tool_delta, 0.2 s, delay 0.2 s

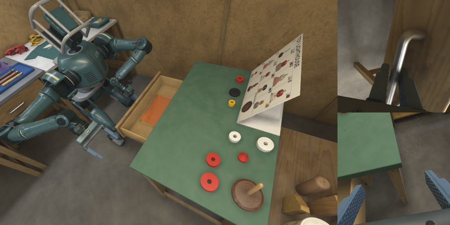R -354 613 299, 67 65 -36, -47 0 -89, 94. L -320 810 737, 63 71 -33, 62 -71 -33, 17. Base. Camera 1506, -10 79 60, 99 13 0

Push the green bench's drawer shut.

R500500500 L500500500500500500491 B500500500
